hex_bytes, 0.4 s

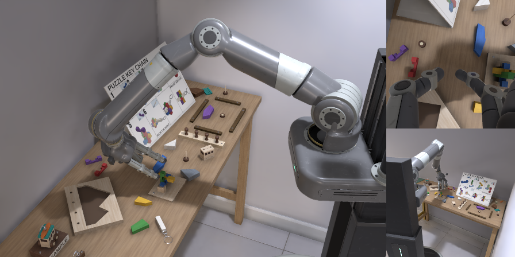R -230 1072 1236, 9 89 45, 95 6 -30, 21, tips 0 -25 175, 30 124 158, 0 20 177, -30 120 161. Base. Camera 1164, 0 60 80, 100 0 0

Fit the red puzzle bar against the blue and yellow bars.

7E35018EF78B4868C0D7A80080D8048008008008008008008007E781A800800800
